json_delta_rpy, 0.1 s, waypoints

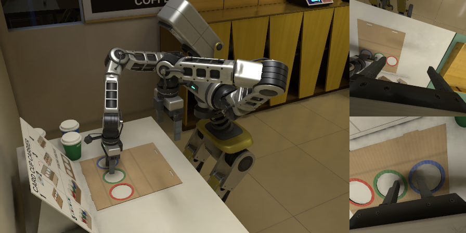R 475 -4 13, 11 -1 -99, -5 -100 0, 45. L 329 233 293, 0 0 -100, 0 100 0, 110. Base. Camera 729 1030 854, -40 -76 -50, -88 47 0

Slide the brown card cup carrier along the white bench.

{"right": {"position": {"x": -0.1, "y": -0.7, "z": -1.6}, "rotation": {"roll": -0.2, "pitch": 0.0, "yaw": 0.0}, "grip": 0.13}, "left": {"position": {"x": 0.9, "y": -0.7, "z": 0.1}}, "base": {"forward": 0.2, "left": 0.0, "turn_left": 0.0}}
